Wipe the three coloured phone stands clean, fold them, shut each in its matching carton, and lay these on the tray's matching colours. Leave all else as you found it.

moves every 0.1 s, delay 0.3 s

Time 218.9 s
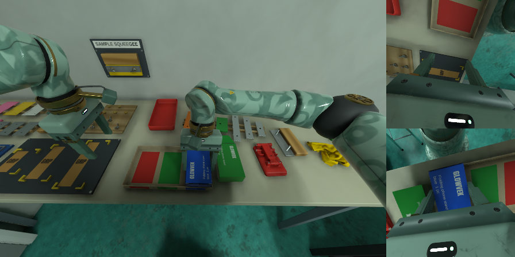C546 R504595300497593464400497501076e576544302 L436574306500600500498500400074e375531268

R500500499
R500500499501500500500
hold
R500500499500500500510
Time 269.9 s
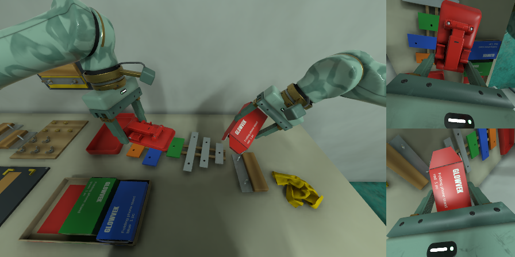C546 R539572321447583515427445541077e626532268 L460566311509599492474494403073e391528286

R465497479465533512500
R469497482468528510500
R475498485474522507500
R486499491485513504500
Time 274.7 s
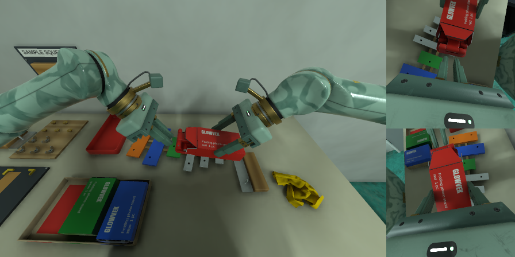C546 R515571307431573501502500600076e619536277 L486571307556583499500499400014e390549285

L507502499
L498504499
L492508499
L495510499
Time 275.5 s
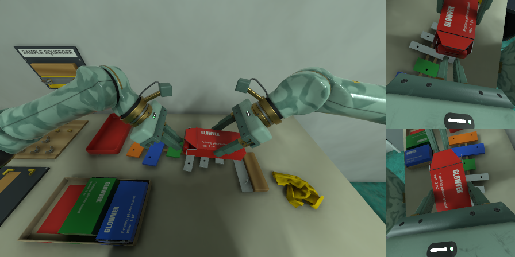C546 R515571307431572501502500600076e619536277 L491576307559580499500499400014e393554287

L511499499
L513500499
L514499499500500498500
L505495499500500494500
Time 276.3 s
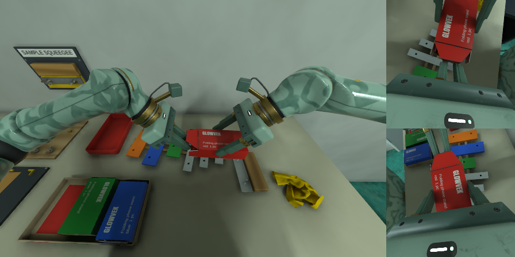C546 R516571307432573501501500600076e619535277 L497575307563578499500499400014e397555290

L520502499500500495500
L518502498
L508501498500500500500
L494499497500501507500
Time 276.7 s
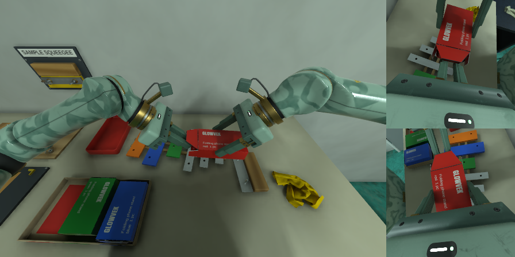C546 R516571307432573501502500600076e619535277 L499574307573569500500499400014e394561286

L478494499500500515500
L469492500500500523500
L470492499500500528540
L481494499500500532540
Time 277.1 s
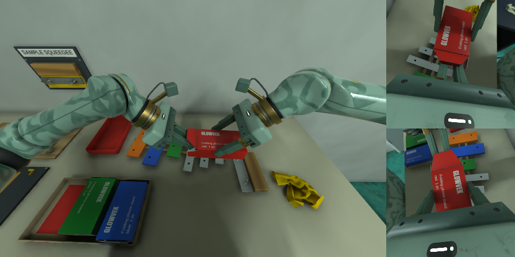C546 R515571307431572501501500600076e619535277 L499574307568573499500500400014e396560287

L492496500500500535540
L502496500500500534540
L509496499501500531535
L513496499501500526500
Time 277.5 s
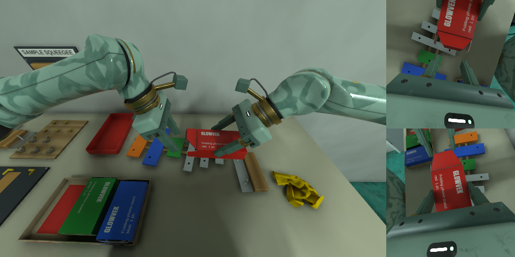C546 R515571307431572501501500600076e619536277 L489572307533595499500499400055e399540293

L515497499500500520500
L510498499500500511500
hold
hold
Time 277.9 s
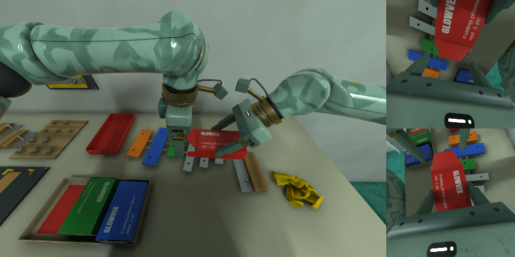C546 R515571307431572501502500600076e619536277 L492571307493600499500499400094e423518299

hold
L502507501500500496497
L504515502499500493500
L503518502499500491497e487528506
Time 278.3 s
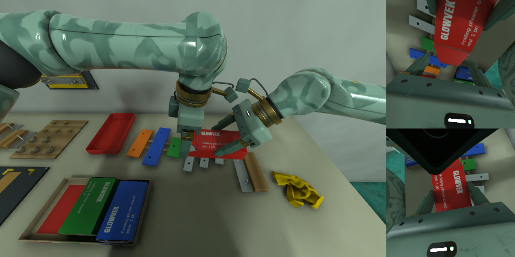C546 R515571307431572501502500600076e619536277 L494570307484599499500499400094e431514299

L503516501500500492500e488528505
L502509500500500495497e492516502
L501503500
L500500499500500499497
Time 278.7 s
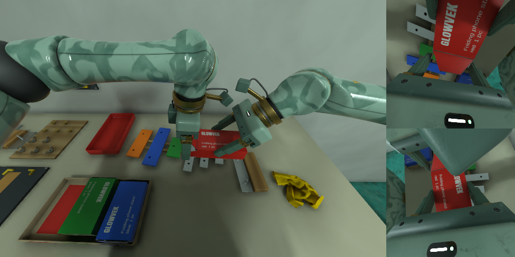C546 R515571307431572501502500600076e619536277 L495576308494600498500498400088e428521301

hold
L500500499500500500497
hold
L500500500500500500497
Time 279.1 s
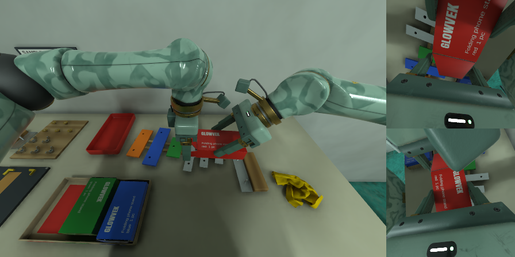C546 R515571308431572501502500600076e619536277 L496578308497600498500498400082e425526302

hold
L500499499500500500497
L500499499
L500499499501500500497
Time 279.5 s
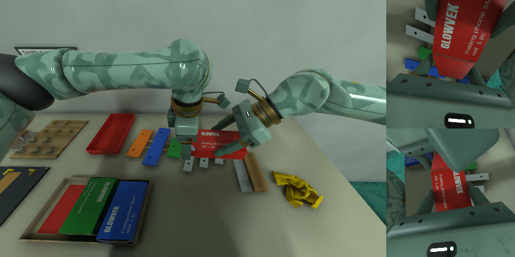C546 R515571308431572501502500600076e619536277 L496579308497600498500498400076e425526302

hold
L500500499500500500497
hold
L500499499500500500497
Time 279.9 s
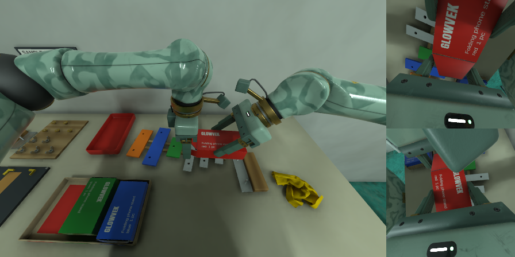C546 R515571308431572501502500600076e619536277 L496579308497600499500499400070e425526301

hold
L500499500500500500497
hold
L500500499500500500497
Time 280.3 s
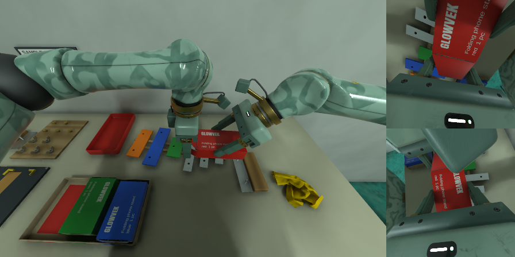C546 R515571308431572501502500600076e619536277 L496578308497600498500498400064e425526301

hold
L499500499500500500497
hold
L500499500500500500497
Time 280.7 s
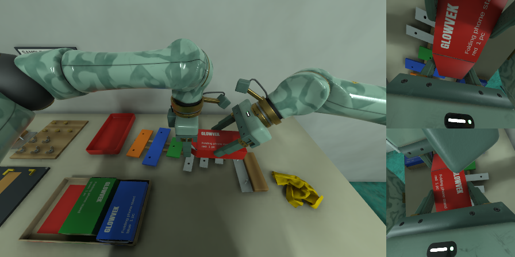C546 R515571308431572501502500600076e619536277 L496579308497600498500498400058e425526301

hold
L500499500500500500497
hold
L500500500500500500497
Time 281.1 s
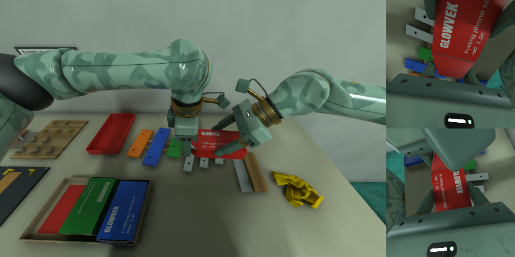C546 R515571308431572502502500600076e619536277 L496579308497600498500498400053e425526301

L500500499500500500497
L500500499500500500497
L500500499500500501497
L500500500500500501497
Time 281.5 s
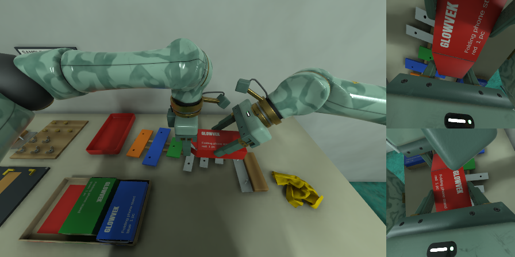C546 R515571308431573502502500600076e619536277 L496578308497600498500498400051e425526301

L501500500500500500500
L500501500500500500497
hold
L500500499
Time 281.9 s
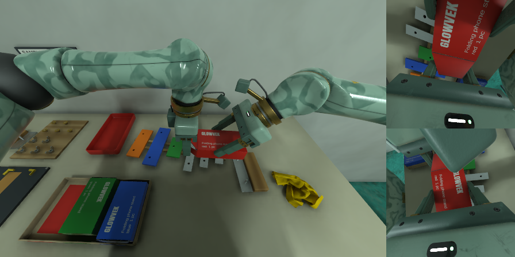C546 R515571308431573502502500600076e619536277 L496578308497600498500498400050e425526301

hold
hold
L500500500500500500522
hold
hold
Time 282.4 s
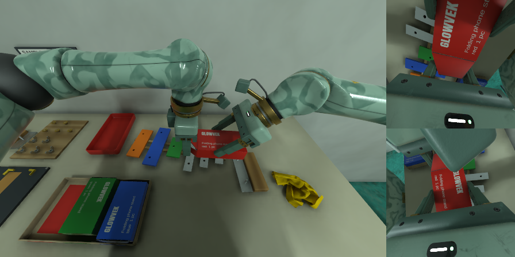C546 R515571308431573502502500600076e619536277 L496579308497600498500498400050e425526301

hold
L501500499
L502500499
L503501499
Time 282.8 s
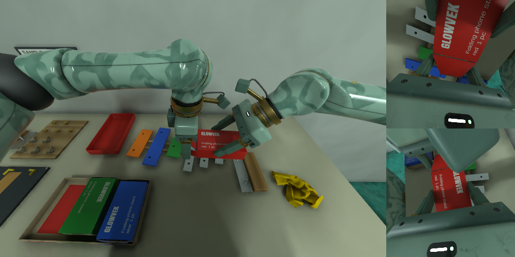C546 R515571308431572501501500600076e619536277 L496579308497600498500498400072e425526301

hold
L501500499
L500499499500500500497
hold
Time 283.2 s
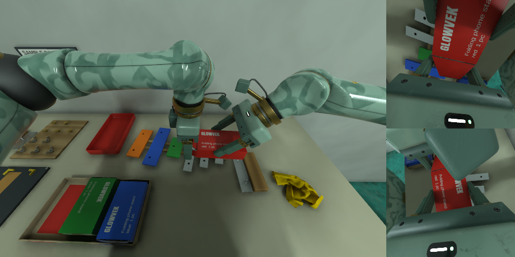C546 R515571308431572501502500600076e619536277 L497579308497600498500498400072e426526302

L500500500500500500497
hold
L500500499500500500497
hold
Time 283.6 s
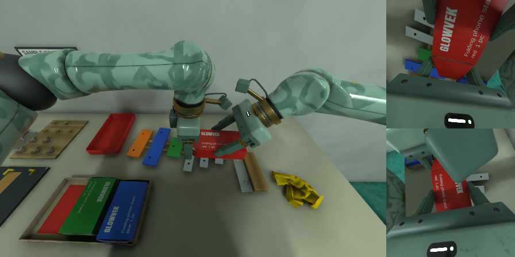C546 R515571308431572501502500600076e619536277 L497579308497600498500498400069e427526302

L500499499500500500497
hold
L500499500500500500497
hold
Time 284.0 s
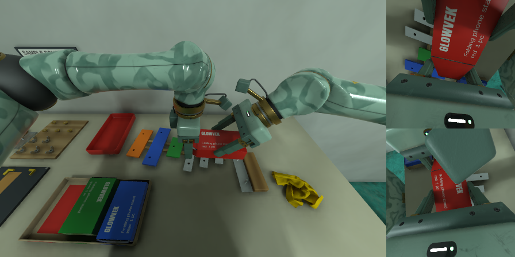C546 R515571308431572502502500600076e619536277 L497579308497600498499498400062e427526302

L500499500501500500497
L500500500
hold
L500500499500499500497
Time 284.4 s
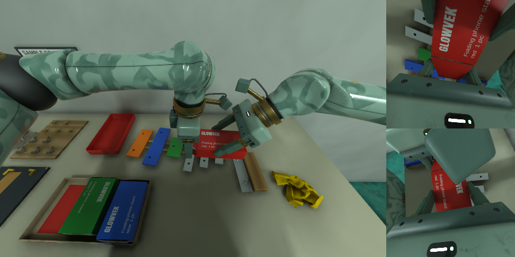C546 R515571308431572502502500600076e619536277 L497579308497600498499498400062e427526302

hold
L500500500500500500500
L500500500500500500497
L500500500500500499500
L501503500500500496500
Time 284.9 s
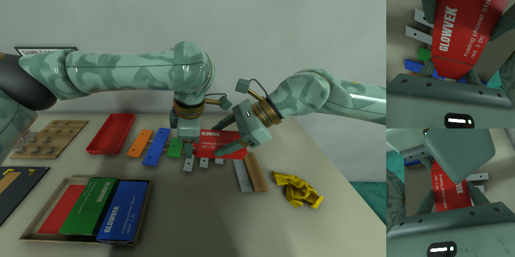C546 R515571308431572502502500600076e619536277 L497579308497600498500498400061e427526302

L501506500500500492500
L503507500500499488500
L506505500500499485497
L508503499500500482497
L510501499500500480497
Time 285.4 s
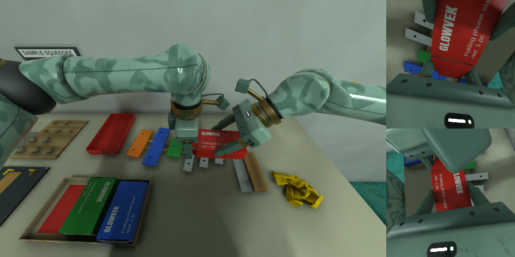C546 R515571308431573502502500600076e619536277 L497581308503600498499498400061e423530302

L511500499500500481497
L510499500500500483497
L507498500499499490497
L504498499499499496497
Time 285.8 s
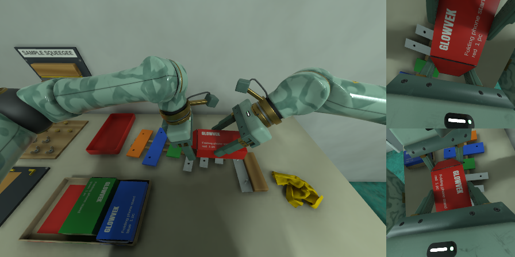C546 R515571308431573502502500600076e619536277 L500582308528596499500499400059e414542300

L504501499500499500497
L505504499500500503497
L504505499500500509497
L502504499500499514497
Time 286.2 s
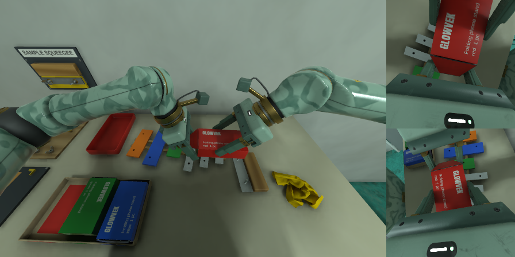C546 R516571308432573502502500600075e619535277 L502582308543590498499498400058e409549297

L499502500500499516497
L498501500500499515497
L498500500501499510497
L500500500501500504497
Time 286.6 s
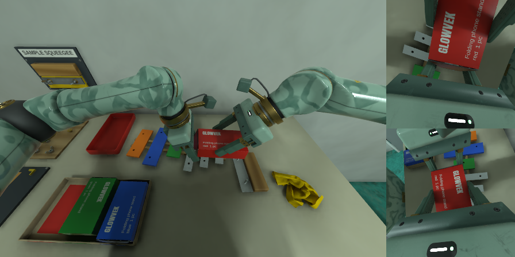C546 R516571308431573502502499600075e619535277 L503584308532595498499498400056e414545300

L501500500500500501497
L501499500500499500497
L502499500500499500497
L502499500500499500497e502503501
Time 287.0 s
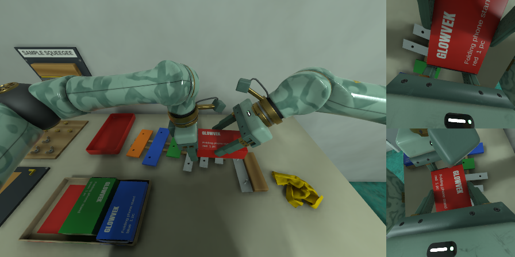C546 R516571308431573502502499600075e619535277 L501585308517598498499498400052e420538302

L501499500500499500497
L501499500500500500497
L501499500500500500497
L502499500500499500497
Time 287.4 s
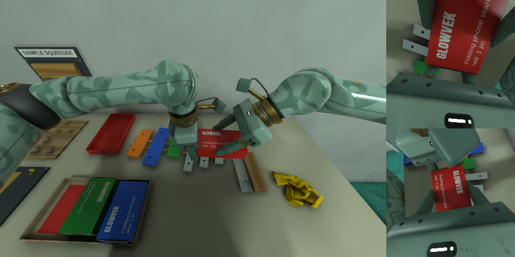C546 R516571308432573502502499600075e619535277 L501585308518598498499498400048e420539302

L501499500500499500497
L501499500500499500497
L501499500500500500497
L502499500501500500497
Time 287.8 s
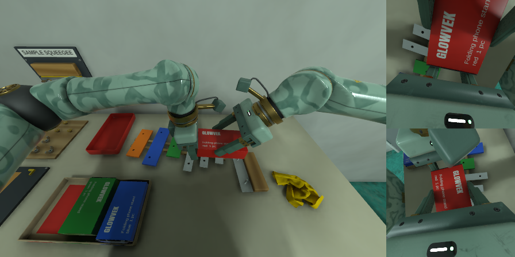C546 R516571308431573502502499600075e619535277 L501585308518598498499498400043e420539302

L502499500501499500497
L502499500500499501497
R500499499500500500500 L500499499500500500497
L500499499500500499497
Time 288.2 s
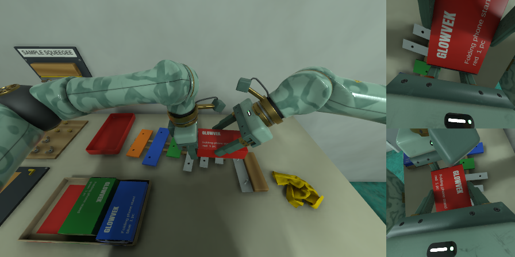C546 R516571308432573502502499600075e619535277 L501585308518598498499498400039e420539302

L500500500500500500497
L500500500500500500497
L500499499500500500497
L500499499500500500497
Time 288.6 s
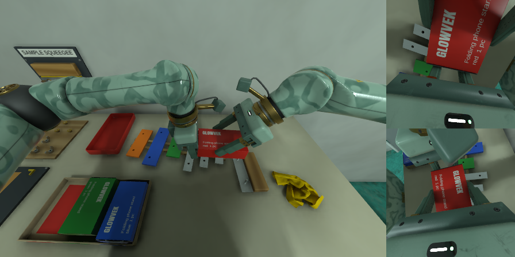C546 R516571308432573502503499600075e619535277 L501585308518598499500499400034e420539302

L500499500500500500497
L500500500500500500497
L500500499500500500497
L500500499500499500497
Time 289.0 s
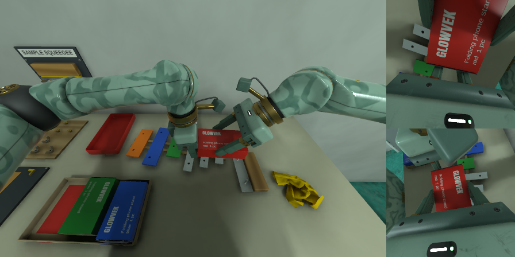C546 R516571308432573502502499600075e619535277 L501585308518598499499499400029e420539301

L500499499500499500497
L500499499500500500497
L500499499500500500497
L501500500500500500497
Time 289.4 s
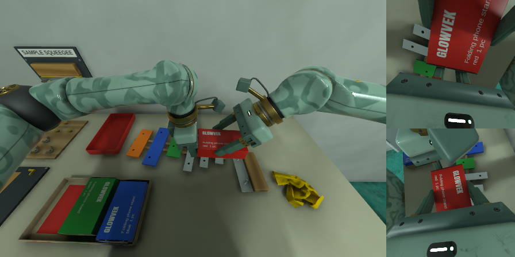C546 R516571308432573502502499600075e619535277 L501585308518598498500498400023e420539301

L501500500500500500497
hold
L500499499501500500497
hold
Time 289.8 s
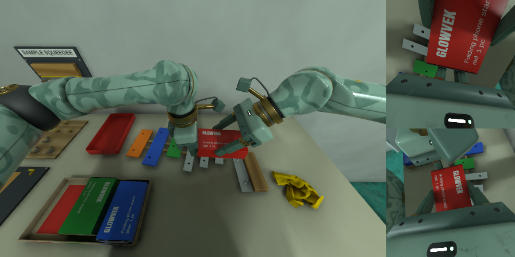C546 R516571308432573502503499600075e619535277 L501585308518598498500498400017e420539301

L500499500500500500497
L499497500500500499500
L497489501500500496500
L494483502500501492500
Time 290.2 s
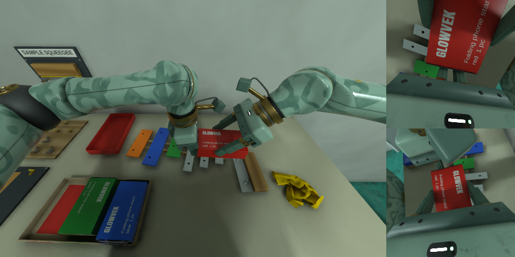C546 R516571308432573502502499600075e619535277 L501585308518598499500499400013e420539301

L494481502500501489500
L496483502499500485500
L499486501499500479500
L501489500500500475500
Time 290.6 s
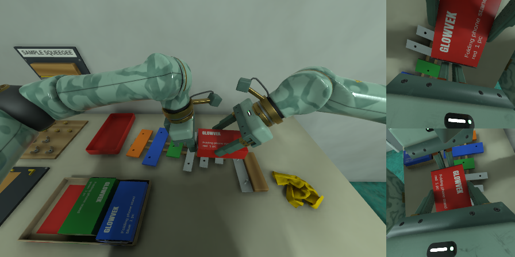C546 R516571308432573502502499600075e619535277 L500581308524597499499499400009e416539300

L502490500500500475500
L505492500500500480500
L509496499500500490500
L510499498
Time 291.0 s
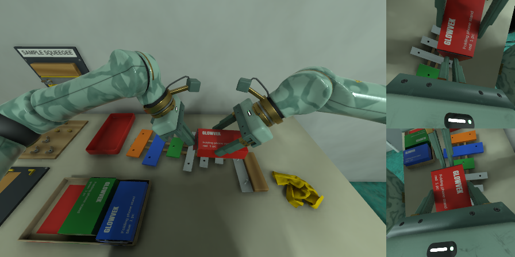C546 R516571308432573502502499600075e619535277 L500574309552586498498499400009e404549295

L507499498
hold
L503500499
hold
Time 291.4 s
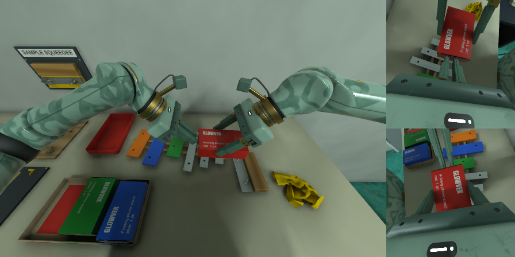C546 R516571308432573502503499600075e619535277 L502572309566575498498499400009e401557292

hold
L506500498
L508500498
L508500498
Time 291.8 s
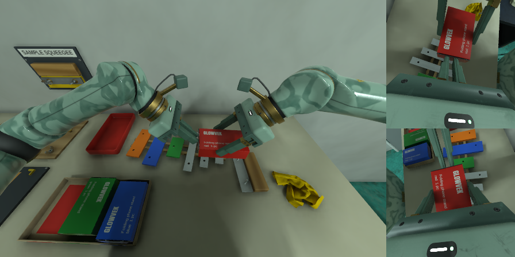C546 R517571308432573502503499600075e620535277 L502572309566575498498499400009e401556292

L507501498
L506501498
hold
hold
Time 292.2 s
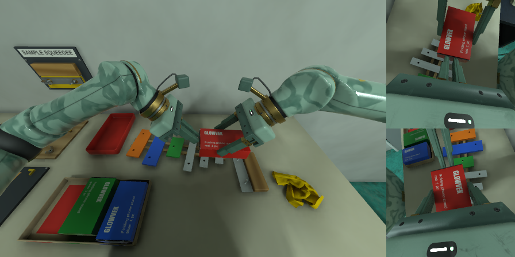C546 R517571308433574502503500600075e620535276 L503572310565576499498499400009e402556292

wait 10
L505500498
L497500498499500500500
L488500498499500503540
L482503499500500512540
L481504499501500521540
L485503499501500523532
L489502500500500520500
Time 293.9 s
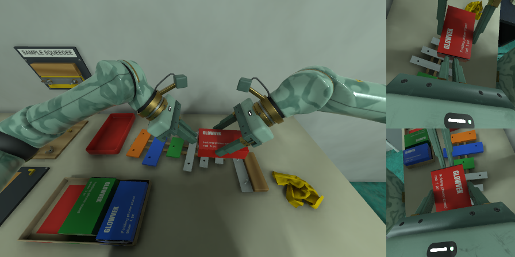C546 R516571308432573502502499600075e619535277 L501572309564577498498499400011e400555292

L493501500500500511500
L497500500500500504500
hold
hold
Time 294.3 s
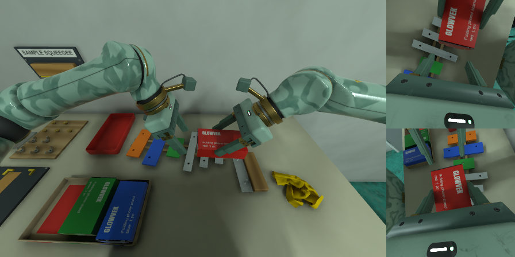C546 R516571308432573502502499600075e619535277 L494574309538592498499499400074e404542296

B500501501
B501508510
B502522526
B503537543
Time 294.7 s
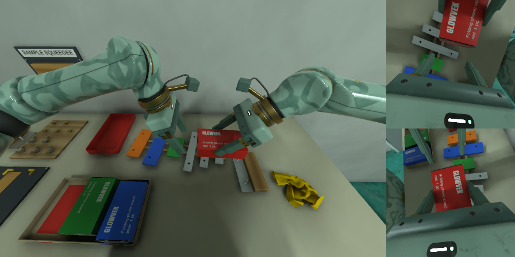C546 R516571308432573502502499600075e619535277 L493574309535594498499499400074e405540296

B503548555
B503553561
L500499498 B503553561
B503547555
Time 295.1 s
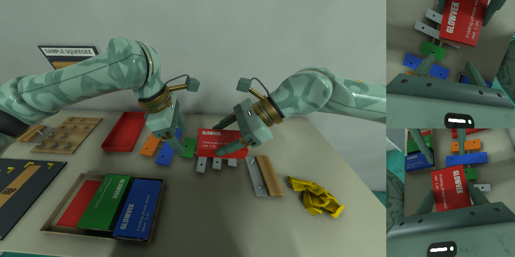C546 R516571308431573502502499600075e618535277 L493574309534594498499499400074e404540296

B503536542
B502522525
hold
hold
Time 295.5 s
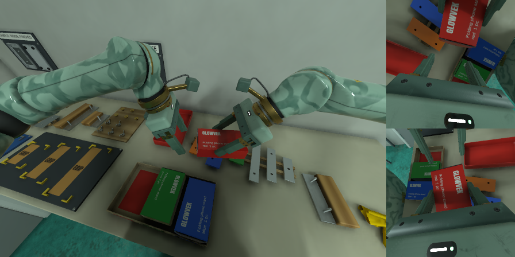C546 R516571308432573502502499600075e620535277 L493574309535594498499499400074e406540296

hold
hold
hold
hold
